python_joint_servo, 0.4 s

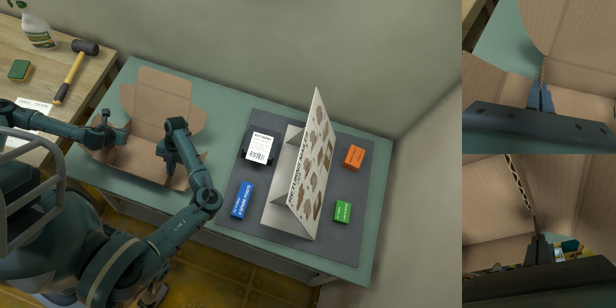R joints 67 13 -80 70 87 -105 46, 426 -62 70, -44 -8 -89, 19 -98 0, 2. L joints 59 47 -89 119 22 -81 91, 469 190 73, 62 13 -78, 20 -98 -1, 2. Torso joints 435. Base. Camera 82 -461 1262, 40 18 -90, 51 -86 5
right.servo_j([1.167, 0.230, -1.403, 1.218, 1.511, -1.827, 0.809])
right.gripper.move(0.002)
left.servo_j([1.031, 0.823, -1.547, 2.084, 0.378, -1.420, 1.594])
left.gripper.move(0.002)
torso.move(0.435)
base.move(0.000, 0.000, 0.000)

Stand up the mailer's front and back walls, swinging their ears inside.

right.servo_j([1.165, 0.236, -1.411, 1.229, 1.505, -1.819, 0.814])
right.gripper.move(0.012)
left.servo_j([1.031, 0.821, -1.549, 2.086, 0.369, -1.422, 1.595])
left.gripper.move(0.000)
